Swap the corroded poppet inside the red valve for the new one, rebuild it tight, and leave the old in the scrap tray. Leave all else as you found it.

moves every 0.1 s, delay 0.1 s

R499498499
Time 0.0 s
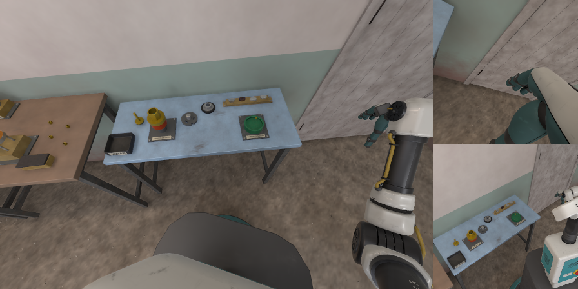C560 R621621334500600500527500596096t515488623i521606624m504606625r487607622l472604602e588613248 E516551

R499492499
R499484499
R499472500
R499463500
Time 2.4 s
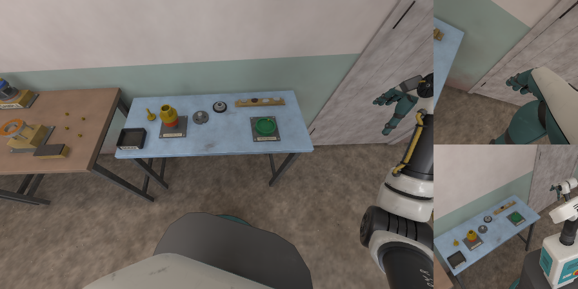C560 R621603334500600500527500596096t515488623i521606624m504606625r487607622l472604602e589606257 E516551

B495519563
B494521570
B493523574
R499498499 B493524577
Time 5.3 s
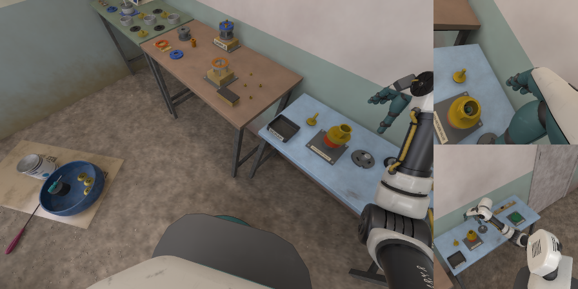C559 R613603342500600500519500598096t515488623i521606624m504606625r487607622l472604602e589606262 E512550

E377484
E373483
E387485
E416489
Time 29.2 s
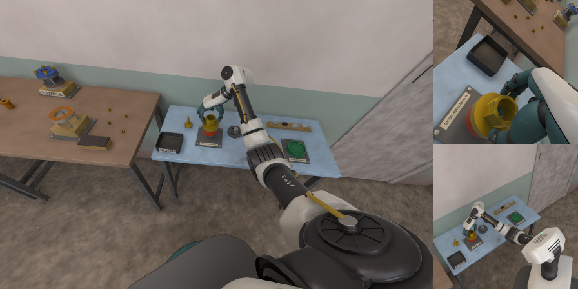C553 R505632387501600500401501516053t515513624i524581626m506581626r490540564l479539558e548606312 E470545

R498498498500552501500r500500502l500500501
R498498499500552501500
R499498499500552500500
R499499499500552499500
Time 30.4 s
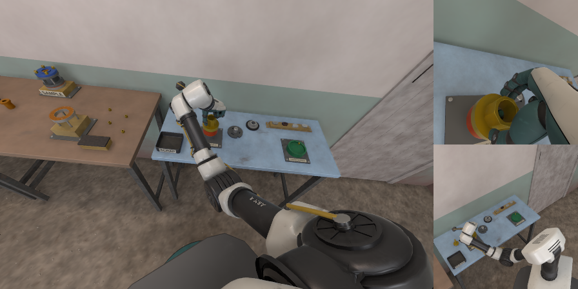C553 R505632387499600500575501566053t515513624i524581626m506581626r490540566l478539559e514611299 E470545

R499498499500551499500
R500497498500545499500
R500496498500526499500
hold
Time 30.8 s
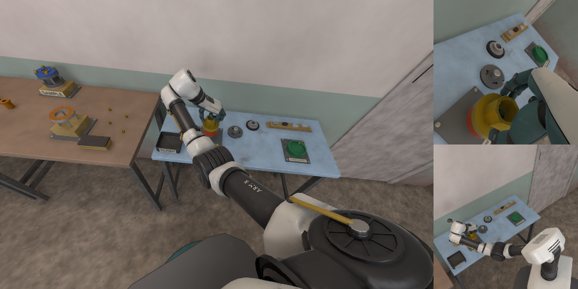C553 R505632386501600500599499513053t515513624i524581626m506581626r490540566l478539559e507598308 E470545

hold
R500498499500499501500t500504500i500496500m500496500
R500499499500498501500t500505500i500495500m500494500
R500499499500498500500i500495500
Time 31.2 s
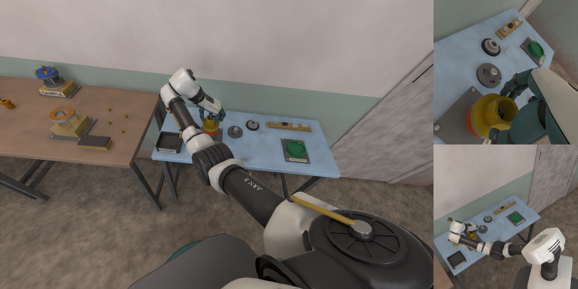C553 R505632387500600500599500515046t516516624i524577626m506576626r490540566l478539559e507598309 E470545

Rt499504500i500494500m500494500
R499498499500498500500t499504500i500494500m500494500
R499498499500495500500i500494500m500500499
R499498499500487500500t500503499i500497499m500497498
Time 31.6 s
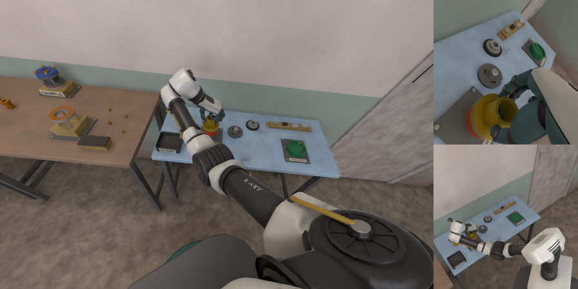C553 R505632387500600499598500518041t515518625i524573626m506574626r490540566l478539559e508599308 E470545

R499498499501477500500t501512498i499494498m500493498r500500498l501500498
R499498499501464501500t501519496i499490497m500488497r500500497
R499497499500454501500t501521496i499489498m500488497r500500497l501501497
R499497499500450500500i499489498r500500497
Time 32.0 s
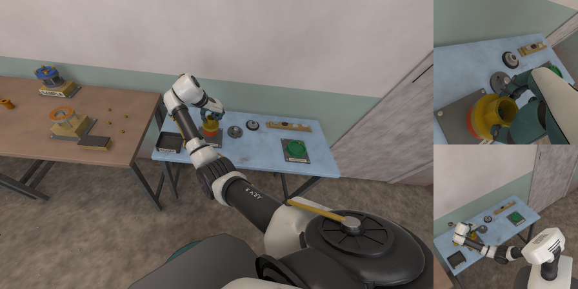C553 R505632387499600499579501561038t516520624i524572625m506573625r490540563l479539557e512609300 E470545

R499498499501449500500r500500497l500500498
R499498499501448500500t500513497i499492498m500492498r500500497l500500498
R500498499500448500500r500500497l500500498
R499498499500448500500l500501498
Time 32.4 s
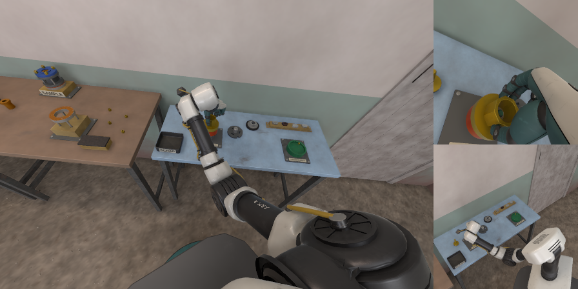C553 R505632387500600499508501600039t516519624i524572625m506573625r490540560l479540554e525618295 E470545

R499497498500449500500t500514497m500493498r500501497l500501498
R499497498500449500500i499493499l500501498
R500498498500448501500t500516497m500493498l500501498
R500498498500449501500t500518496i499491498m500492497r499501499
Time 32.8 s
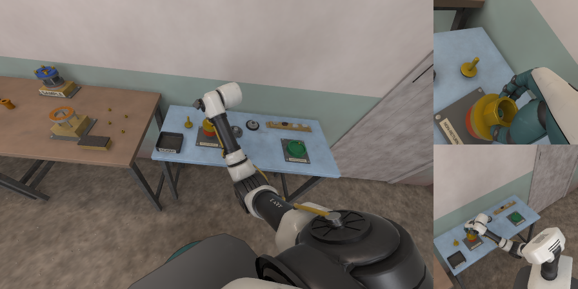C553 R505632387501600500447501585039t516519624i523572625m506573625r490541557l478541552e542617299 E470545

R500498499500448501500t500520496i499490498m500491497
R500498499499449501500t500521495i499489498m501490497r500501499
R500497499499449501500r500501499
R500498499500448500500
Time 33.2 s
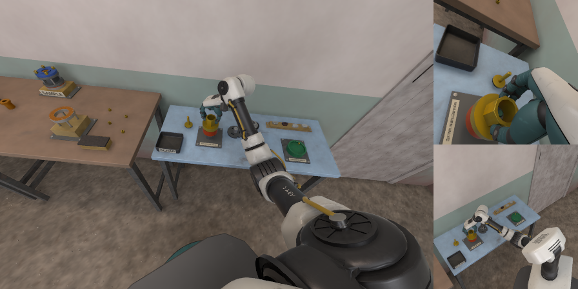C553 R505632387500600500401500517038t516520624i524572625m506573625r490542556l478542551e549607310 E470545

R500497499500449500500
R500497498500456500500
R500498499499464500500t498520495
R500498499500468500500
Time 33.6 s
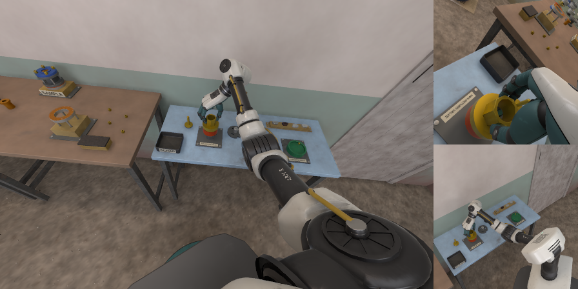C553 R505632387500600500407500464038t517520624i524572626m506573625r490543556l478542551e538593321 E470545

R500497498500478500500
R500497498500490499500
hold
hold
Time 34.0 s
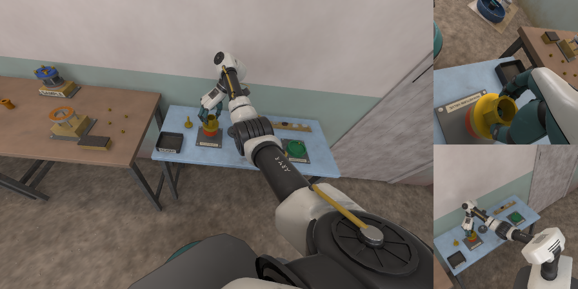C553 R505632387499600500416499446038t517520624i524573626m507573625r490543556l478542551e533585325 E470545

R500497498500501499500t497517497i499490498m500491498
R500498498500502499500t499507499i500496499m500496499
R500498498500503499500t500499500i500501500m500501500
R500498498500506499500t500497500i500503500m500503500
R500498498500512500500t500496500i499505500m500504500
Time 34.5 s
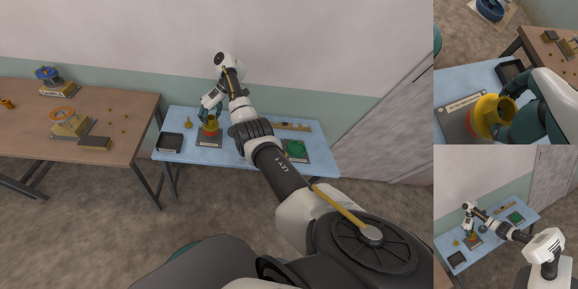C553 R505632387500600500415500448041t516518624i524574626m507574626r490543556l478542551e534587324 E470545

R500498498500520500500t500494500i499508500m500506500r500500503l500499503
R501498498500531499500t499496500i500505500r500499504
R500499498500541500500t499498500r500497504l501498506
R500499498500547500500r500498505
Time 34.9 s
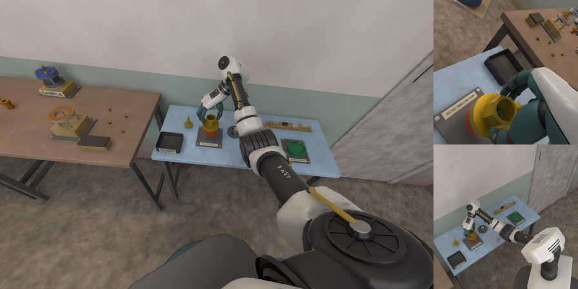C553 R505632387501600500401501489053t516513624i524581626m507581626r490541560l478540555e544600317 E470545

R499498498500551500500r500499505l500500503
R499498498500555500500r500501503l500500502
R498498498500555501500r500500502l500500502
R499498499500555501500r500500502
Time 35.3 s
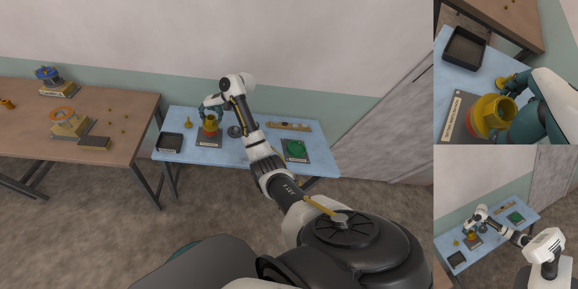C553 R505632387500600500415501553053t516513624i524581626m507581626r490540564l478540558e548613304 E470545

R499498499500555500500
R499499499500555499500
R499499499500555499500
R499499499500555499500
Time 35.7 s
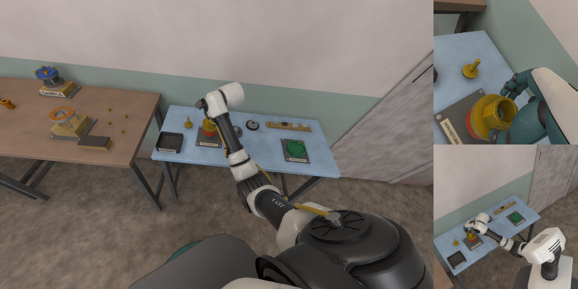C553 R505632387499600500478500598053t516513624i524581626m507581626r490540566l478539559e532619296 E470545

R499498498499555499500
R499498498499555499500
R499498499499554498500
R499498499499541498500
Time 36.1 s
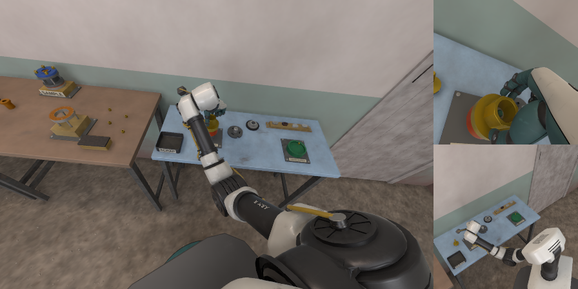C553 R505632387499600500554501584053t516513624i524581626m507581626r490540566l478539559e516613297 E470545

R499497499500520499500
R500498498
hold
R500498498499500499500t499501500i500499500m500498500
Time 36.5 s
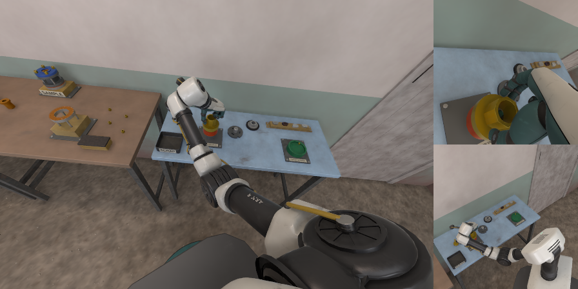C553 R505631387500600500575500566053t516513624i524581626m507581626r490540566l478539559e513611299 E470545

R499498499t499505500i500495500m500494500
R499498499500499500500
Rt500505500i500495500m500494500
R500499499500498500500t500504500i500494500m500494500
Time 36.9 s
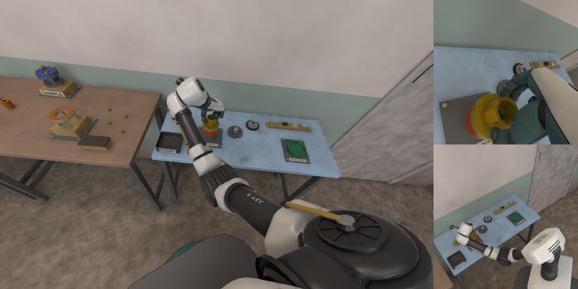C553 R505631387500600500575500566044t515517624i524576626m507576626r490540566l478539559e513611299 E470545

R500499499500498500500t500504500i500494499m500499499
R499498498500497500500t500501500i500498499m500498499
R499498498500491500500t501509498i499495499m500495498r500500498l501500499
R499498499500482500500t501517496i499491498m499490497r500500497l501500497
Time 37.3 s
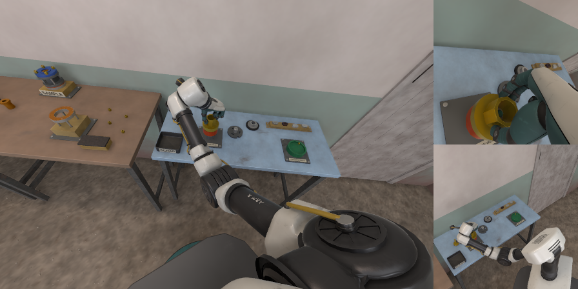C553 R505631387500600500572500569041t515519624i524575625m507574625r490540566l478539559e514612298 E470545

R500498499500469500500t501520496i498488498m499488497r500500497
R500498499500456500500t500520496r500500497l501500497
R500498499500448501500t499521495i499488498r500500497
R500498499500446501500t498519496i499490498m501491497r500500497l500500498
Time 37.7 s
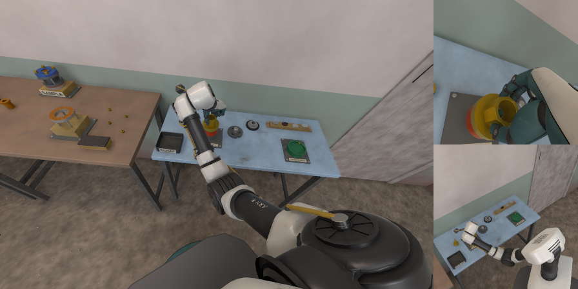C553 R505631387500600499520501598038t517520624i523573625m505572625r490540562l479539555e524618295 E470545

R500498499501445500500t498521495i499489498m501490497r500500497l500500498
R500498499501445500500l500500498
R500498499500446500500t498521495r500501497l500501498
R500498499499445501500l500501498
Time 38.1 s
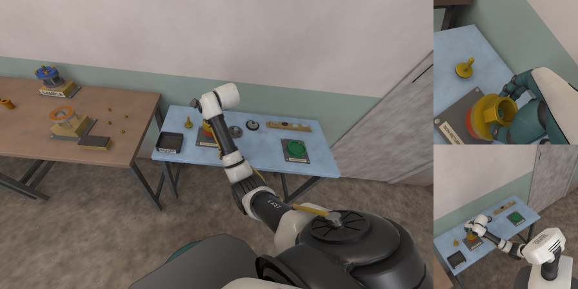C553 R505631387501600500453500588038t517520624i524573625m506572625r490540559l479540553e543617300 E470545

R500498499499445501500
R500498499500445501500
R500498499500446501500t497521495r499501499l500501499
R500498500499446500500
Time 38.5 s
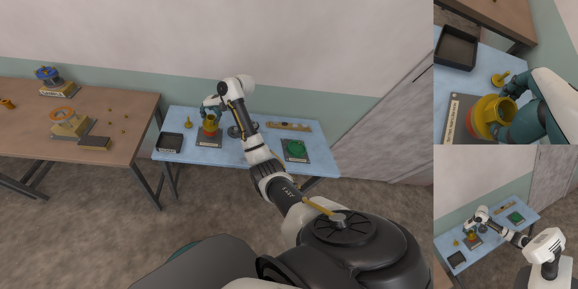C553 R505631387501600500404500528038t516520624i524573625m506572625r490541557l479541552e548606312 E470545

R500498500499451500500
R500498500500459501500r500502499
R500497500500465500500
R500496499500471500500
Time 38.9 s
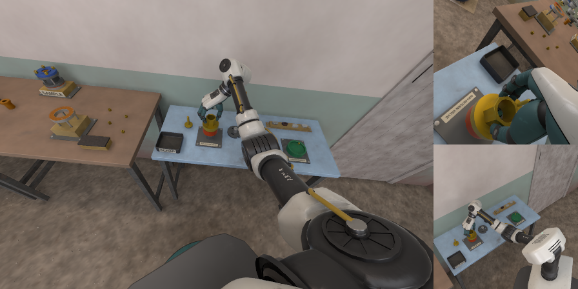C553 R505631387500600500409500458038t517520624i524573626m507572625r490543556l478542551e536591323 E470545

R500493499500484500500
R500491499
R500491499t495520495
hold
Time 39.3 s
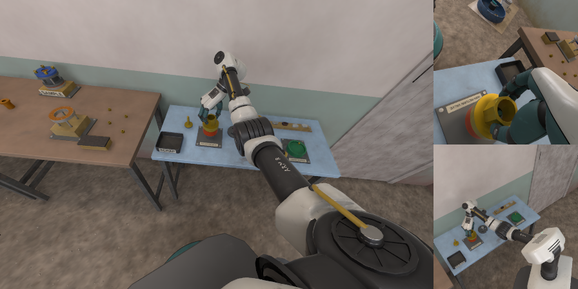C553 R505631386499600500416499446038t517520624i524573626m507573626r490543556l478542551e533586324 E470545

R499491499
hold
R500498497
hold
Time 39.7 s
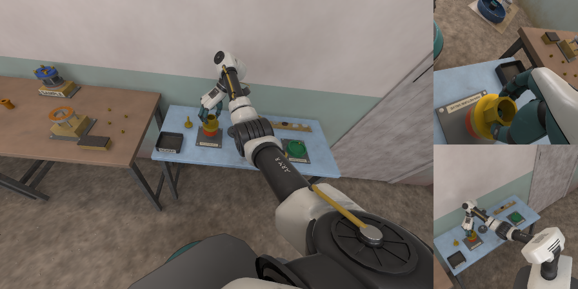C553 R505631386500600500416500446038t516520624i524573626m507573626r490543556l478542551e533587324 E470545

R500497498
hold
hold
R500498498
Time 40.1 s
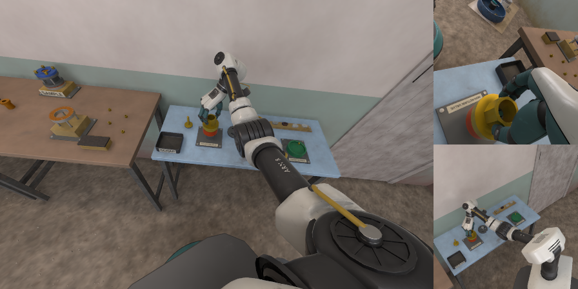C553 R505631386500600500416500446038t514520624i524573626m507573626r490543556l478542551e533587324 E470545

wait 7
R499494499t499514497i499492499m500492498
R499491500500501500500t500504500i500498500m500498500
R499491500500503500500t500499500i500501500m500501500
R499492500500506500500t500497500i500503500m500503500
